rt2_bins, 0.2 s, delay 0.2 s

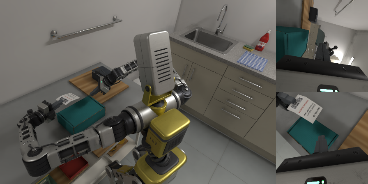R 430 127 915, 35 59 -72, 87 -49 3, 0. L 437 313 931, 37 -93 0, 1 0 100, 0. Base. Camera -365 530 1676, 55 -55 -63, -62 -77 13

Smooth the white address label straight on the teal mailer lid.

0 125 140 128 125 132 142 255 117 113 114 128 128 116 254 128 128 128
